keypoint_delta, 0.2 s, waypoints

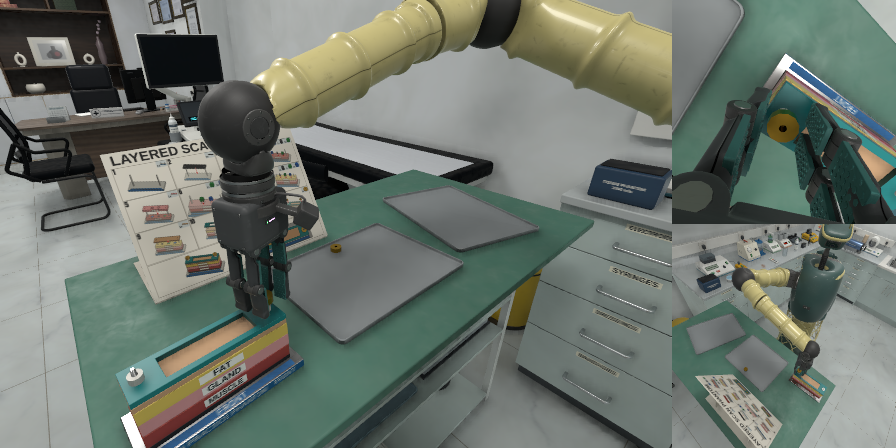R -108 298 392, -1 100 0, -48 0 -88, 34. Camera 431, -1 44 90, 100 2 0

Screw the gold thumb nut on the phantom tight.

R500500500476500507523501494
